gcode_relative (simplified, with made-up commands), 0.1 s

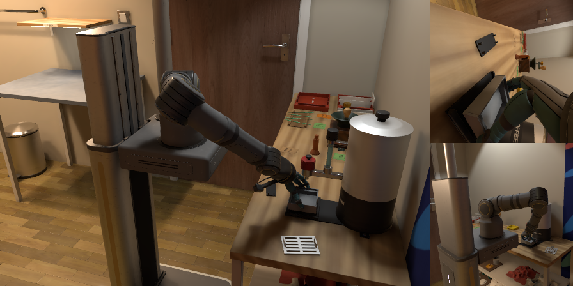R 435 29 37, 57 0 -82, 0 100 0, 81, tips 12 -17 99, 18 94 101, 4 91 104. Base. Camera 475 -962 661, -28 86 -42, 95 30 -1

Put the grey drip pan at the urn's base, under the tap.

G91 G1 X-1.3 Y0.1 Z-2.1 A0.2 B0.5 C0.0 S80.6
